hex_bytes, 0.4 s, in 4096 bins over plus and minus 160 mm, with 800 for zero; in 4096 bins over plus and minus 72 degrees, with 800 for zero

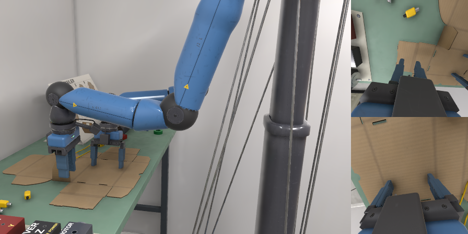R -239 462 1107, -3 99 -17, -99 0 15, 94. L -302 382 859, -1 100 10, 16 -10 98, 30. Base. Camera 478, 1 24 97, 100 -3 0

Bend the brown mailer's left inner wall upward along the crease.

8008008008008008000006DE677ADF8097EA7FEAF0800800800
